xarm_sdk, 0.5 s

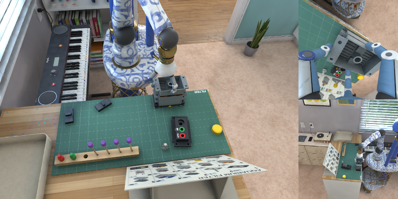R 348 165 144, 0 2 -100, -1 100 2, 92, tips 0 -51 146, 49 27 146, -47 27 146. Base. Camera 959 6 873, -59 9 -81, 12 99 2
arm.set_servo_cartesian([348.5, 164.8, 144.0, 178.8, -0.1, -179.4])
arm.set_gripper_position(548)
arm.move_thumb(0.0, -51.1, 146.5)
arm.move_index(48.6, 27.4, 146.3)
arm.move_middle(-47.4, 27.1, 146.5)
base.move(0.0, 0.0, 0.0)

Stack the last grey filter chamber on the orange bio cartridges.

arm.set_servo_cartesian([348.1, 164.7, 130.4, 178.8, 0.0, -179.4])
arm.set_gripper_position(460)
arm.move_thumb(0.0, -43.2, 145.5)
arm.move_index(23.7, 21.2, 143.3)
arm.move_middle(-22.7, 20.2, 143.5)
base.move(-0.1, 0.2, 0.0)
